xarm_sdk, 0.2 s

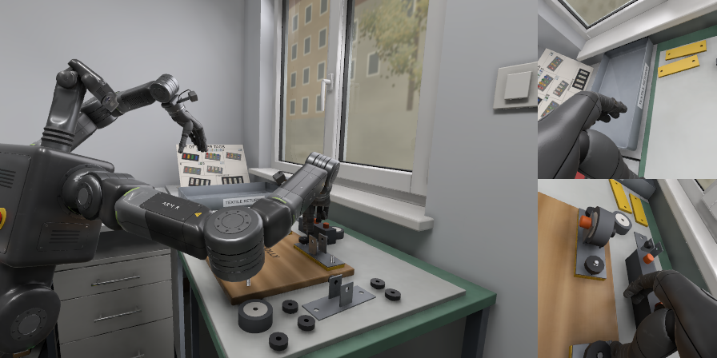R 483 -539 61, 1 1 -100, 91 41 1, 62, tips 14 16 125, 23 92 126, 6 92 125, -10 40 66, -22 39 59. L 498 -86 277, 0 0 -100, -100 0 0, 96, tips 15 12 123, 21 -106 124, 4 -106 125, -13 -107 122, -28 -104 102. Base. Camera -260 -816 335, 86 48 -15, 49 -87 2
right.set_servo_cartesian([482.9, -539.1, 60.8, 179.4, 0.0, 114.4])
right.set_gripper_position(545)
right.move_thumb(13.7, 15.7, 124.6)
right.move_index(23.4, 92.2, 125.5)
right.move_middle(5.9, 92.4, 125.1)
right.move_ring(-9.5, 40.2, 65.9)
right.move_little(-21.5, 38.9, 59.3)
left.set_servo_cartesian([498.4, -86.4, 277.2, 179.8, 0.1, -89.9])
left.set_gripper_position(850)
left.move_thumb(15.1, 12.0, 123.1)
left.move_index(21.1, -105.7, 124.2)
left.move_middle(4.0, -106.2, 125.3)
left.move_ring(-12.5, -106.9, 121.5)
left.move_little(-28.1, -104.4, 102.2)
base.move(0.0, 0.0, 0.0)

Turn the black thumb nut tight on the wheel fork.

right.set_servo_cartesian([461.2, -531.9, 58.9, 179.6, -0.1, 114.7])
right.set_gripper_position(695)
right.move_thumb(9.7, -2.2, 123.6)
right.move_index(23.4, 92.4, 125.5)
right.move_middle(5.9, 92.6, 125.1)
right.move_ring(-9.7, 40.8, 65.3)
right.move_little(-20.5, 38.7, 58.9)
left.set_servo_cartesian([497.1, -86.8, 278.1, 179.9, 0.0, -89.9])
base.move(0.0, -0.3, -0.1)
